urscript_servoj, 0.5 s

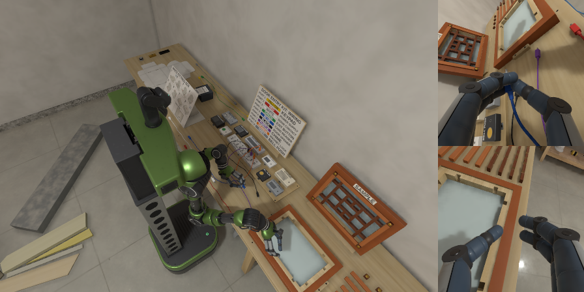R joints 55 -6 140 14 -89 91, 303 -595 152, 0 -77 -64, -92 -25 30, 21, tips 0 -20 146, 12 19 146, -12 19 146. L joints -44 1 123 32 -102 9, 367 -205 130, 35 -85 -39, -62 11 -78, 0, tips 0 8 144, 12 1 143, -12 -13 147. Torso joints 560. Base. Camera -101 -710 1360, 33 52 -79, 85 -53 0
servoj([0.9522, -0.1027, 2.4481, 0.2379, -1.5591, 1.5907]) # right
rq_move(212) # right
set_thumb([0.000, -0.020, 0.146]) # right
set_index([0.012, 0.019, 0.146]) # right
set_middle([-0.012, 0.019, 0.146]) # right
servoj([-0.7665, 0.0242, 2.1552, 0.5504, -1.7733, 0.1560]) # left
rq_move(255) # left
set_thumb([0.000, 0.008, 0.144]) # left
set_index([0.012, 0.001, 0.143]) # left
set_middle([-0.012, -0.013, 0.147]) # left
set_torso([0.560])
set_base([0.000, 0.000, 0.0000])

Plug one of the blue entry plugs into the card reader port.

servoj([0.9513, -0.1024, 2.4473, 0.2371, -1.5588, 1.5911]) # right
set_thumb([0.000, -0.020, 0.145]) # right
servoj([-0.6855, -0.0966, 2.3725, 0.2432, -1.7412, -0.1032]) # left
set_thumb([0.000, -0.012, 0.133]) # left
set_index([0.012, 0.010, 0.137]) # left
set_middle([-0.012, 0.013, 0.134]) # left
set_base([0.000, 0.000, -0.0003])
